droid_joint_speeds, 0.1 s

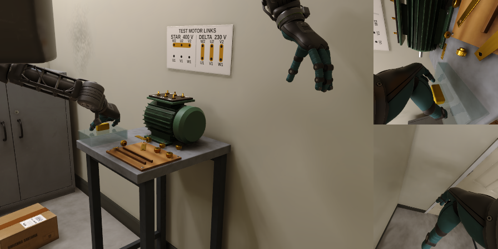R joints 106 -6 -127 50 -76 100 -40, 629 -67 286, 3 3 -100, -7 -100 -3, 96, tips 15 -12 123, 21 106 124, 4 106 125, -13 107 122. L joints -49 50 13 119 -16 -66 39, 293 585 48, -18 69 -70, -97 -25 0, 53, tips 15 0 124, 15 -93 125, 6 -43 74, -10 -41 65. Torso joints 367. Base. Camera 31 -580 370, 46 85 -26, 88 -47 2

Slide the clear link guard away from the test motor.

[0.00, 0.00, 0.00, 0.00, 0.00, 0.00, 0.00, 0.00, 0.000, 0.000, 0.000, 0.000, 0.000, 0.000, 0.000, 0.000, 0.000, 0.000, 0.000, 0.000, -0.02, 0.01, 0.04, 0.08, 0.03, -0.06, -0.04, 0.45, 0.000, 0.000, 0.000, 0.000, 0.000, 0.000, 0.000, 0.000, 0.000, 0.000, 0.000, 0.000, 0.000, 0.000, 0.000, 0.00]
